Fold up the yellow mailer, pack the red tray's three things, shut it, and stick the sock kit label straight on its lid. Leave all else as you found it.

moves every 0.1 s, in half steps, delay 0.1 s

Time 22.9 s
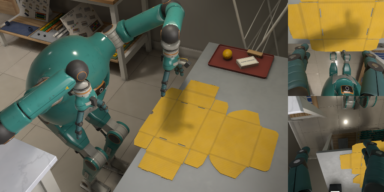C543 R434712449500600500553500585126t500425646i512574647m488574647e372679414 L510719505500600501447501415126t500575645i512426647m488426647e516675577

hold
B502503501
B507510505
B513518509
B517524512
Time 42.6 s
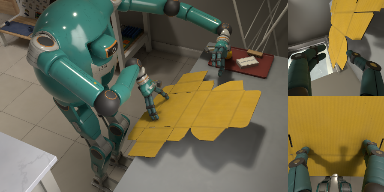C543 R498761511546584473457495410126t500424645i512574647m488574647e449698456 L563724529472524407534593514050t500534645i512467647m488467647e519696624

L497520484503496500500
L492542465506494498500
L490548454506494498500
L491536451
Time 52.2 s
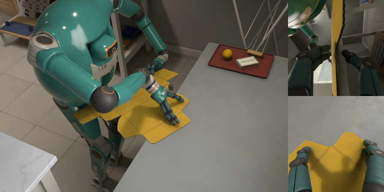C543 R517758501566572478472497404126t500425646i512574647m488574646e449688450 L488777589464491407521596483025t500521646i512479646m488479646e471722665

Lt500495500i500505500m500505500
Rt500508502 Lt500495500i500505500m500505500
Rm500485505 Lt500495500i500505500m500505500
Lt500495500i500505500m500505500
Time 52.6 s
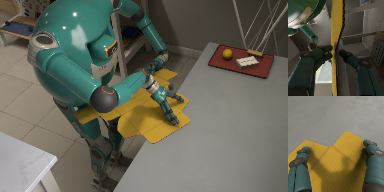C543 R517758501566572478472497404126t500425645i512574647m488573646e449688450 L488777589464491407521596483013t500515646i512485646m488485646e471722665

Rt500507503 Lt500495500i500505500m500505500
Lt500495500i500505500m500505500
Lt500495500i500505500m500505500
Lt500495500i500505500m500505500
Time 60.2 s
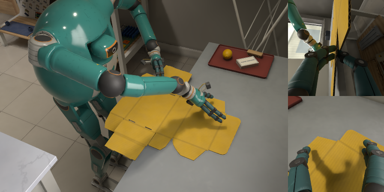C543 R554751497574567506511497401126t500426646i512574647m488574647e456676456 L499755558512513402493599512000t500506644i512493646m488492646e467711675

R389496532501532517500t500499500e491488486 L532504489501496502500
R388498530501532517500e497488497 L534510490
R388496530501532517500e503492503 L534512488500496500500
R388496530501532517500e508498509 L535510486
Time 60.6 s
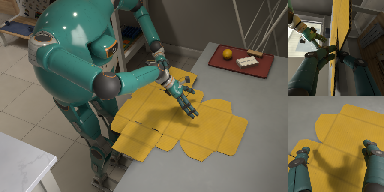C543 R530749503565575490488497401126t500425645i512574647m488574646e453674452 L506756555514514402492599513000t500506644i512493646m488492646e470713672

R388500530501532517500e513504515 L535512489501496502500
R394500528501530517500 L535510489
R414510524500524516500 L532510489
R437520518499518511500 L530510489503498500500
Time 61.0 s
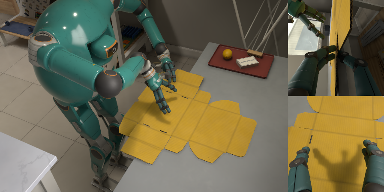C543 R506747509553582477465496406126t500425646i512574647m488574646e455674454 L514758553516513402492599512000t500507645i512494646m488492646e475715668

R466516510501510507500 L524510491500498500500
L519508495500498500500
R498502501 L510504497
Li500519490m500526484
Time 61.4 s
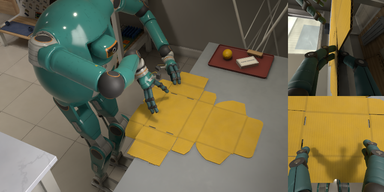C543 R498750511546584473458494409126t500425646i512574647m488574646e456677456 L519760551516513402492599512000t500507645i512494645m488492646e478717665

hold
hold
L500502500t500485492i500510495m500514493
L500504500t500499500i500501500m500501500
L500504500t500501500i500499500m500499500
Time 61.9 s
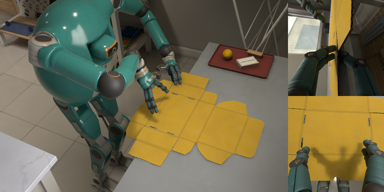C543 R497750511546585473458494409126t500425646i512574647m488574646e456677456 L520760551517513402492599512000t500507645i512493646m488492646e478717665

L498504504t500502500i500497500m500498500
L497504528t500503499i500497499m500497499
L493502555t500508500i500492500m500493500
L492500566t500516500i500482500m500483499
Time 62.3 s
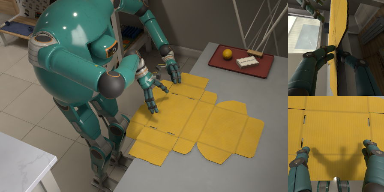C543 R497750511546585473458494409126t500425646i512574647m488574646e456677456 L519761555517514402492599512005t500511645i512490646m488488646e477716666

L492494563t500522501i500478501m500479500
L495478553t500517500m500484500
L497458541
L506440523500502497500i500497500
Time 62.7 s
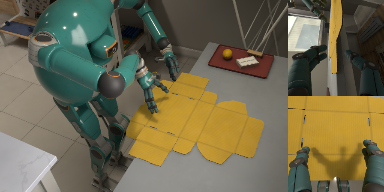C543 R497750511546585473458494409126t500425646i512574647m488574646e456677456 L518758567517514402492599513046t500532646i512469646m488469646e473709674

R500504500 L521428503501506494500
R499516498 L543430477501512492500
R496528498 L564436455501518489500
R496530498 L579446442503524485500
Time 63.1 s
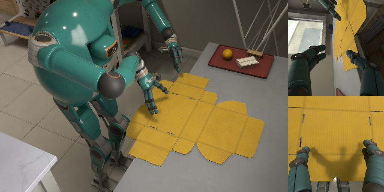C543 R497752511546585473458494409126t500425646i512574647m488574646e456678456 L524743566511514402498599514050t500534645i512467646m488467646e478697676

R497526500500502500500 L587452433504526483500
R499520498 L591462428506526482500
R500512500 L590468423505528481500
R500510500 L589478419505528481500
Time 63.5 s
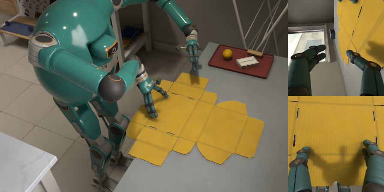C543 R497757511546585473457494410126t500425646i512574647m488574646e456682457 L542734551493517402514598516050t500534645i512467646m488467646e499693662

R500510500 L586486416504526483500
R499510498 L579492422506522485500
R500510500 L570494434504518486500
R498508501t500501500 L556494449503516487500
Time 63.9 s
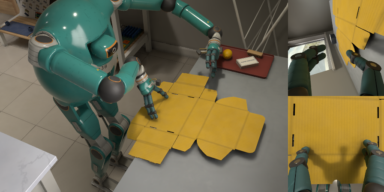C543 R497759511546585473457495410126t500424645i512574647m488574646e456683457 L560731535477522405528595515050t500534645i512467646m488467646e515696636

L533496470
hold
hold
Rt500502501
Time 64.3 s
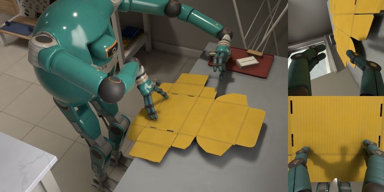C543 R497759511546585473457495410126t500424645i512574647m488574646e456684457 L565731529472524407533593514050t500534645i512467646m488467646e520696621

hold
hold
R500504500 L503498500
Rt500502501
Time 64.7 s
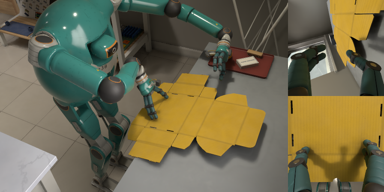C543 R497759511546585474457495410126t500424645i512574647m488574646e456684457 L565731530473524407533593514050t500534645i512467646m488467646e520696621

hold
hold
Rt500502501 L503532482504496499500
R499504498 L505564462506492498500
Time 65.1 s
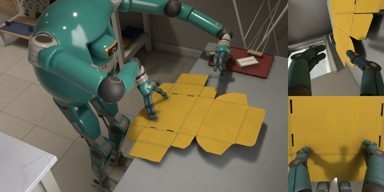C543 R497759511546585474457495410126t500425645i512574647m488574646e456684457 L566731529473524407533593515050t500534645i512467646m488467646e520696621

L502572449506494498500
L497560446504496499500
R500504500 L490536444
Rt500503501 L484518443502500499500
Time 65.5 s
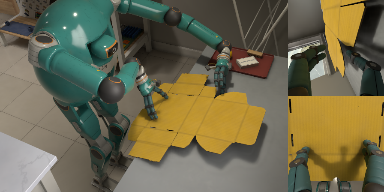C543 R497759511546585474457495410126t500424645i512574647m488574646e456684457 L566744519477527407533592519050t500534645i512467646m488467646e519702610

L483508442
L484506443
L490504466
R499502498 L497500490
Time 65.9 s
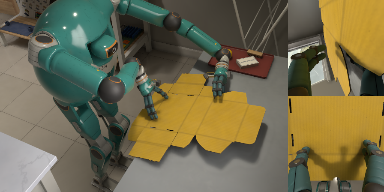C543 R497760511546585474457495410126t500425645i512574647m488574646e456684457 L562747506477528407534592519050t500534645i512467646m488467646e518704601

R503494497495500497500
R509484495492500494500
R527480486491500489500
R542482478491500486500t500499500
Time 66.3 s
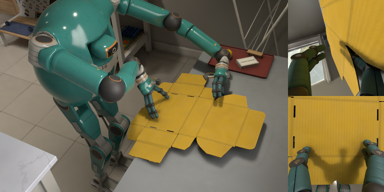C543 R498757510549582471457494410126t500427646i512574647m488574646e456683457 L562747506477528407534592520050t500534645i512467646m488467646e518704600

R550490472491500486500t500498499
R552496472493500488500
R539506478495500491500
R523518487
